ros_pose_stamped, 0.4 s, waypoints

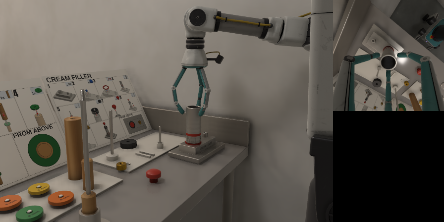R 484 -459 158, 0 0 -100, -13 99 0, 60, tips 0 -37 199, 31 19 199, -32 18 199. Base. Camera 1 391 371, 56 -80 -22, -82 -57 0
pose: {position: {x: 0.4839, y: -0.4585, z: 0.1577}, orientation: {x: -0.065, y: 0.998, z: 0.000, w: 0.000}}
gripper: {position: 0.0601}
thumb: {thumb_x: 0.0000, thumb_y: -0.0365, thumb_z: 0.1993}
index: {index_x: 0.0314, index_y: 0.0188, index_z: 0.1990}
middle: {middle_x: -0.0316, middle_y: 0.0178, middle_z: 0.1991}
base: {forward: 0.0000, left: 0.0000, turn_left: 0.000}

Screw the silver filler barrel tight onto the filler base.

pose: {position: {x: 0.4843, y: -0.4588, z: 0.1584}, orientation: {x: -0.573, y: 0.819, z: -0.003, w: 0.001}}
gripper: {position: 0.0579}
thumb: {thumb_x: 0.0000, thumb_y: -0.0345, thumb_z: 0.1993}
index: {index_x: 0.0309, index_y: 0.0185, index_z: 0.1990}
middle: {middle_x: -0.0296, middle_y: 0.0168, middle_z: 0.1990}
base: {forward: -0.0001, left: 0.0000, turn_left: 0.000}
